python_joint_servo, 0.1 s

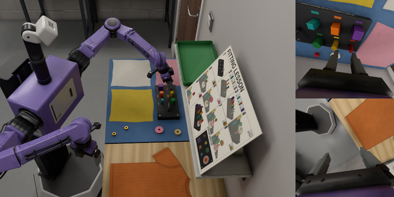R joints 153 58 52 120 88 112 -74, 390 -230 252, -1 0 -100, 100 0 -1, 94. L joints 146 76 27 105 -78 -75 73, 531 469 94, 36 16 -92, -42 91 0, 40. Torso joints 654. Base. Camera 851 -734 1367, -24 62 -75, 93 38 2
right.servo_j([2.662, 1.005, 0.901, 2.100, 1.540, 1.947, -1.294])
right.gripper.move(0.094)
left.servo_j([2.540, 1.329, 0.472, 1.824, -1.361, -1.314, 1.272])
left.gripper.move(0.040)
torso.move(0.654)
base.move(0.000, 0.000, 0.000)

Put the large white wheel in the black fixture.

right.servo_j([2.661, 1.005, 0.901, 2.099, 1.540, 1.946, -1.294])
left.servo_j([2.385, 1.158, 0.510, 1.685, -1.384, -1.111, 1.238])
